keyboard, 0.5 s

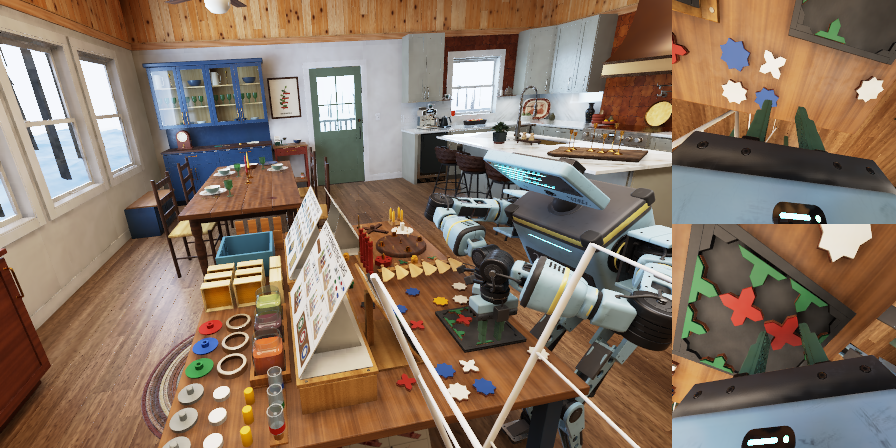R 456 722 1015, 0 100 1, 58 -1 82, 42. L 376 632 773, 0 100 -1, 98 0 18, 34. Base. Camera 763, -2 35 94, 100 6 0

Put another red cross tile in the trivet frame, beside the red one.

R> f14 x3
